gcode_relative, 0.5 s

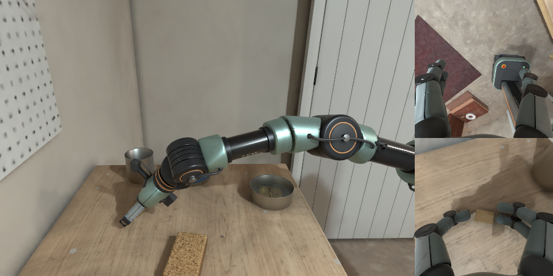R 613 -753 8, 19 -64 -75, -92 -37 9, 42, tips 0 -30 129, 12 29 131, -12 29 130. L 411 362 -4, 0 0 -100, 0 -100 0, 126, tips 0 75 145, 12 -74 147, -12 -74 147. Camera 900 -222 446, -66 -64 -39, -70 72 0

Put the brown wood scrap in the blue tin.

T1 G91 G1 X0.1 Y0.0 Z0.0 A0.0 B0.0 C0.0 S19.6
T1 M100 (thumb) 0.0 7.7 0.1
T1 M100 (index) 0.0 -8.4 -0.6
T1 M100 (middle) 0.0 -8.4 -0.2
